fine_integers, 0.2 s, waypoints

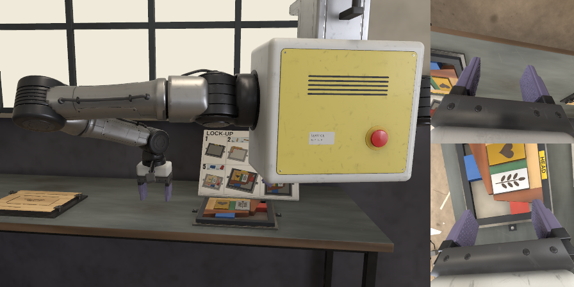R 425 10 990, 13 60 -79, 98 -20 1, 87. L 304 388 973, 11 -2 -99, 21 98 0, 65. Base. Camera -685 307 1288, 98 -10 -15, -10 -100 1
42531,956,99045,-20469,-16695,-7090,8699,30395,38816,97336,3212,30146,-195,6535,0,0,0

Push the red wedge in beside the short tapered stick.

42573,997,99016,-20440,-16642,-7060,9392,30427,38806,97339,3152,30146,-151,6535,2,21,4
